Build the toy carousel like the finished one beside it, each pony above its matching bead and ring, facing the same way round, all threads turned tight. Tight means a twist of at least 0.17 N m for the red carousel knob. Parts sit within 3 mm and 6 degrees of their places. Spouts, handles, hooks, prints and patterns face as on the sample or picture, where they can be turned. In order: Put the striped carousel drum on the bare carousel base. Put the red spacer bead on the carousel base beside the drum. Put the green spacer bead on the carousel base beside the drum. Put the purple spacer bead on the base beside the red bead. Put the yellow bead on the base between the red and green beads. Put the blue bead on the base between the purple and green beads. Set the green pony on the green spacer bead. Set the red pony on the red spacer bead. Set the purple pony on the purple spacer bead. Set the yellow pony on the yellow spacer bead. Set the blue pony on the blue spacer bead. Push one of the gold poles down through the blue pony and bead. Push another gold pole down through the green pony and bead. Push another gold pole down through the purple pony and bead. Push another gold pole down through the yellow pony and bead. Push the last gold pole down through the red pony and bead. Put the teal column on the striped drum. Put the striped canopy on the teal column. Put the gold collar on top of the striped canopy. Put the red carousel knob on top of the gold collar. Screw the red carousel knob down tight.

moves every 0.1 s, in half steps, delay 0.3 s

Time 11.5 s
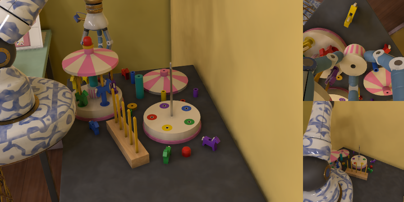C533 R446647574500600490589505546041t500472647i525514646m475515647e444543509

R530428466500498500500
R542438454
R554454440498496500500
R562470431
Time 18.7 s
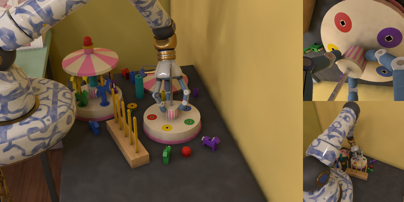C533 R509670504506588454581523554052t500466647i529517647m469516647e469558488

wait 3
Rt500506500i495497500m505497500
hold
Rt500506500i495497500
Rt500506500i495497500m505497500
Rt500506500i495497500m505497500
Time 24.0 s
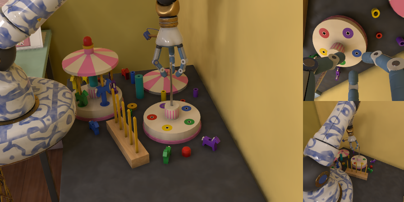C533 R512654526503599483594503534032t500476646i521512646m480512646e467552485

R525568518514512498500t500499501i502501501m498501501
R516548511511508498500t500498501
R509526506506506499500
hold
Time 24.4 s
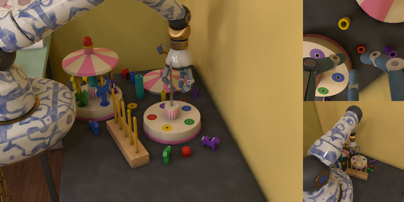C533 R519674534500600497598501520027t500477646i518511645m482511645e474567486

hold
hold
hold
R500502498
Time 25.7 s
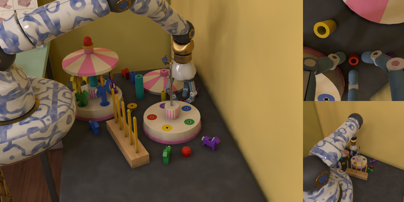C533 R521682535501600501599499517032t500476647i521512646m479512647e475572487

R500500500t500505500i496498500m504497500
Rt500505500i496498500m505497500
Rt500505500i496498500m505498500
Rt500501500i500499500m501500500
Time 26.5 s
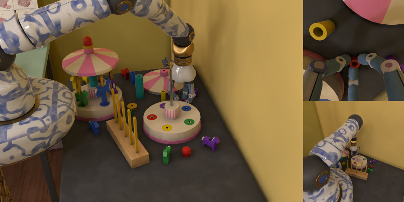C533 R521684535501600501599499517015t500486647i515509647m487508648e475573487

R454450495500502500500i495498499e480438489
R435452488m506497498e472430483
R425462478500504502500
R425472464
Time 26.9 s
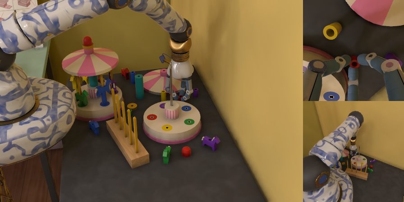C533 R516677534501600501599499517013t500487647i514508646m487507647e473563484

R429482450500504502500
R444490432500504502500t500503499i494495497m505499498
R462494419500504502500
R479496416
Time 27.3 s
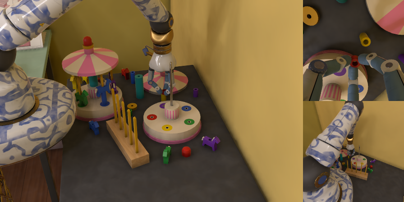C533 R500669528501600501599499514013t500487646i515509647m488506647e465548480

R491496419500502502500
R496498435
R502498452500502502500e499496465
R502498474e504500478
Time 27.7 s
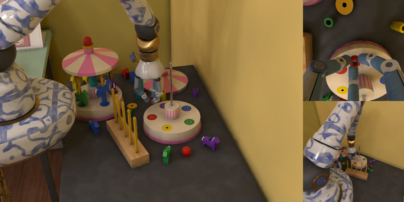C533 R493668511501600501599499512013t500487647i515508647m489506647e461541470

Re503502494
hold
hold
R500508500
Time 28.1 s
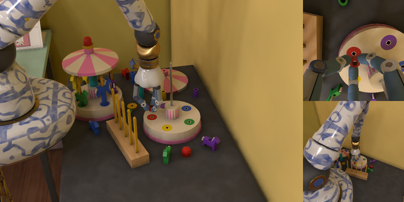C533 R493668502500600502599500511013t500487647i515508647m489506647e461540465

R498516500
R498522498502500498500
R500524498
R500520500502500498500
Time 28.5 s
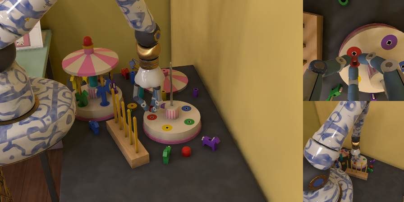C533 R493669502500600501599500511013t500487647i515508647m489506647e462541466

R500514500
R500506498
R500502500t500502499i495497498m503500499
Rt500501499i498499499m501500499
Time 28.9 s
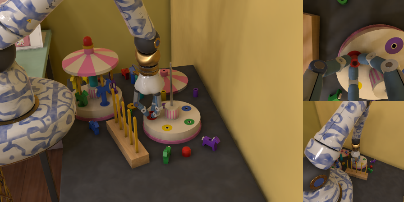C533 R493674502501600503599499511013t500487647i515508647m489506647e463543467

Rt500499500i501500500m499500500
Rt500499500i501501500m499501500
Rt500498500i502501500m498501500
Rt500497500i502501500m498502500
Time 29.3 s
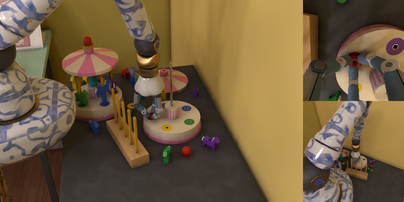C533 R493674502501600503599499511014t500487647i515509647m488507647e464543467

Rt500494500i505503500m494503500
Rt500492500m493504500
Ri502502499
Ri500500499
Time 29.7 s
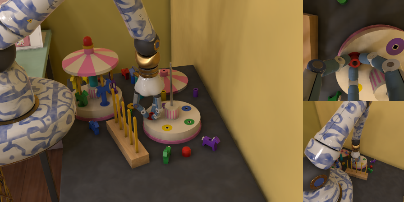C533 R493674502501600503599499511019t500484647i518510647m486508647e464543467

hold
hold
hold
hold
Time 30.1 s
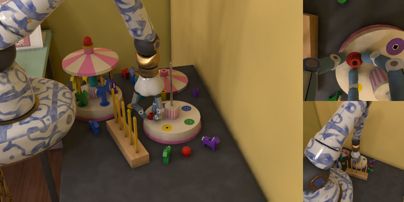C533 R493674502501600503599499511030t500477647i520512647m480511647e464543467

R495490503500514502500
R491480509502530502500
R486474514501546504500
R483474518501560508500t500499500i501501500m499501500
R481480519501568508500
R478488521499574508500t500499500e487488520
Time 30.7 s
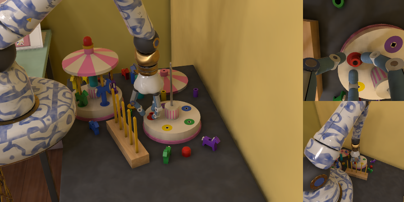C533 R491671503500600504600500495030t500477647i520511647m480511647e461540469

R478496523498574510500e490494523
R478504523498574510500e493498529
R475510526498568510500
R471516530498560512500
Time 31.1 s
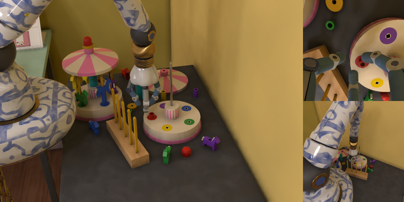C533 R487668508496600505583506444033t500476647i521512647m479512647e458538474

R466524533498544512500
R464530535500530510500
R469528531501516508500
R476524522501504506500
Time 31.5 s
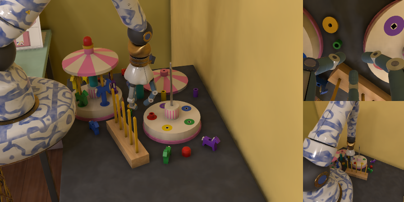C533 R482670513491599507550510414033t500476647i521512647m479512647e457538479

R488514512
R497504504502500500500
R500500500
hold
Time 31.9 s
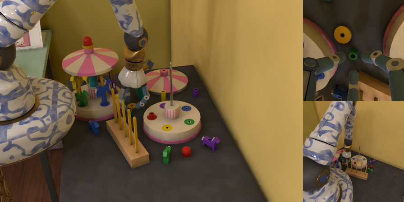C533 R475677520486599508536513408033t500476647i521512647m479512647e460543485

hold
R500502500
R500506498
R498510498
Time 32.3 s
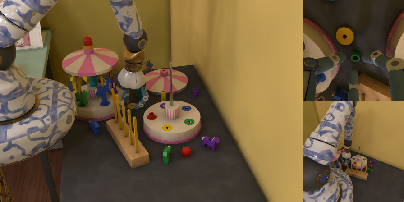C533 R475677520486599509536513408033t500476647i521512647m479512647e460543485

R498512498
R498518498
R500522498t500503500i498498500m503498500
R500518500t500505500i496497500m505497500
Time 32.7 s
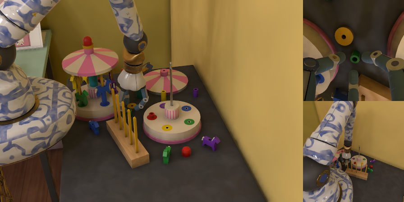C533 R474679520486599509536514408033t500476647i521512647m479512647e461545485

R500512500t500505500
R500506500t500505500i495498500m506497500
R500502500t500505500i495498500m506497500
Rt500505500i495498500m506497499
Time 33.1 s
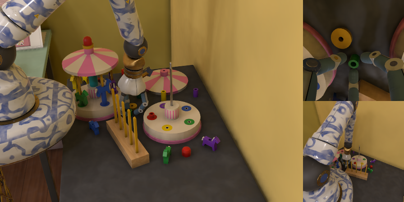C533 R474683520486599509536514408025t500480647i518510647m482510647e463548487

Rt500505500i495497500m506496499
Rt500501499i499499499m502499499
Rt500504498i495497497m505497497
R500498498
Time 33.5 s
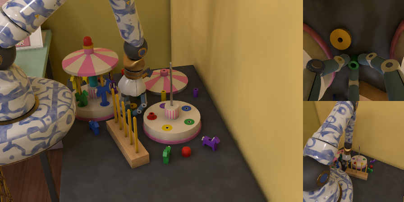C533 R474683520486599509536514408015t500485647i514508647m487508647e463548487

R507482497
R513462494500502500500i496498498
R520438489
R525420484500504500500e470452459
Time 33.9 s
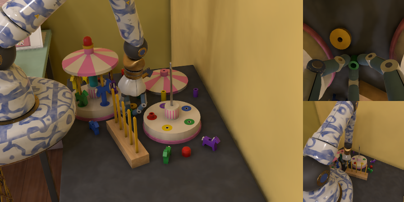C533 R475682520486599509536514408014t500485647i514508646m488507647e463547486

R531408483e465450456
R535404481500504500500e460452461
R535400481500504500500e457456467
R535398481500504502500e458462471
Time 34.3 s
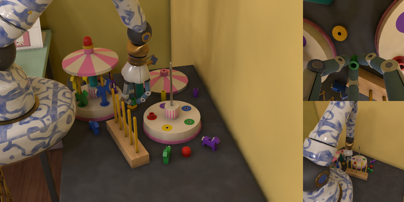C533 R479668517486599509534513407014t500485647i514508646m488507647e458539480

R538400480500506502500e461468476
R540404480e467474478
R546406477498504500500e477482482
R553412472498506500500
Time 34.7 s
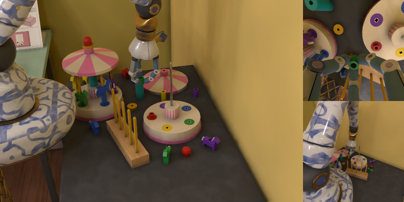C533 R488643512487599510530514406014t500485647i514508646m488507647e446528471

R562424465500508500500
R571438463500510500500
R573468461500510500500
R571498463500508500500
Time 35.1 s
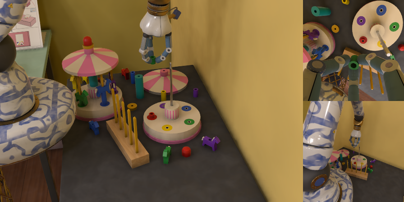C533 R499623506488599510526513404014t500485647i514508646m488507647e442525468

R558536469500506500500
R545566475498506500500
R533588483
R522600489500502498500
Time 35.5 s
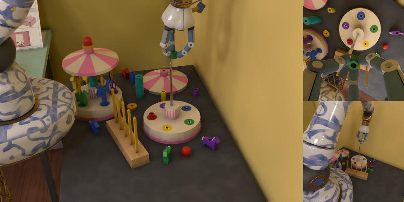C533 R514622498488599511520513403014t500485647i514508646m488507647e451531466

R518606489500504498500
R516604490
R513600494e541552495
R509590493
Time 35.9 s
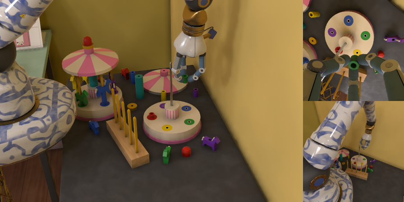C533 R520641495488599511518513402014t500485647i514508646m488507647e459538466

R505570495
R502550500500502498500
R500526500
hold
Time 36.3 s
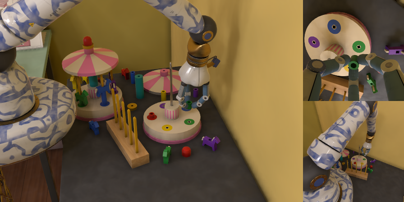C533 R523663493488599511517513402014t500485647i514508646m488507647e470552465

R500500500
hold
hold
R500508500
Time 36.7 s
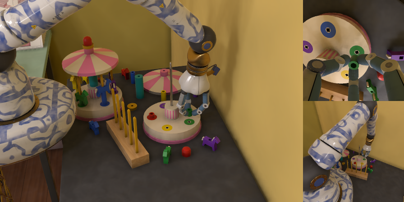C533 R523667493489599511516513402014t500485647i514508646m488507647e471554466

R498518500500500498500
R500524500
R500524500500500498500
R500518500500500498500i495498498m504498499
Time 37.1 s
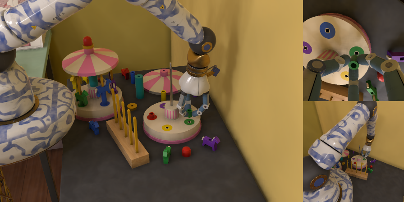C533 R523669494489599511516513402014t500485647i514508646m488507647e471555466

R500512500
hold
Rt500502499i497498498m504499498
Rt500501499i499499499m501500499
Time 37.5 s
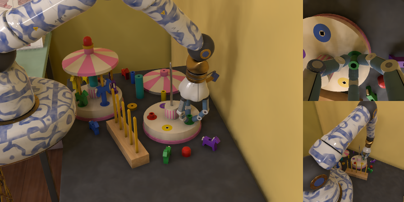C533 R523673494491599511516513402014t500485646i513509646m488507647e473557466

Rt500499500i501500500m499500500
Rt500499500i501501500m499500500
Rt500498500i502501500m498501500
Rt500497500i502501500m498502500
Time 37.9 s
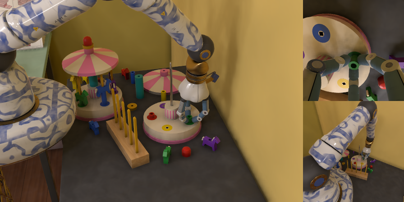C533 R523673494491599511516513402015t500485646i514509646m487508647e473557466

Rt500494500i505503500m494504500
Rt500494500i504502500m494503500
hold
hold
